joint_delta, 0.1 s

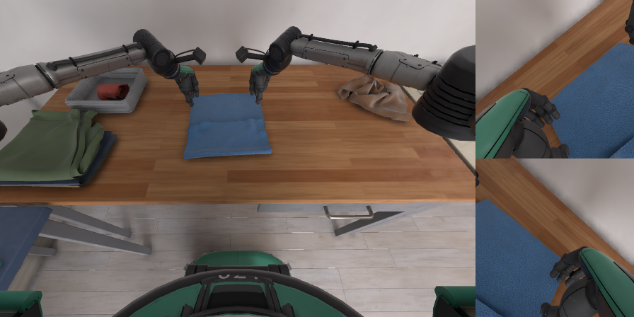R joints 95 23 -98 65 76 -51 38, 667 -65 868, -11 7 -99, 97 21 -9, 40, tips 14 19 124, 21 74 125, 4 74 125, -13 75 122, -28 76 109. L joints 91 39 -92 79 67 -54 45, 648 156 873, -8 -8 -99, -99 7 8, 39, tips 14 -20 124, 21 -74 125, 4 -74 125, -13 -75 122, -28 -77 109. Torso joints 230. Base. Head 0 49. Camera 137 0 1268, 55 0 -84, 0 -100 0

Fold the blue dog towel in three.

R494453499407532521422501t500500500i500500500m500500500r500499500l500501500 L506458489417530525439501t500500500i500500500m500500500r500500500l500500500 B500500500 E499499
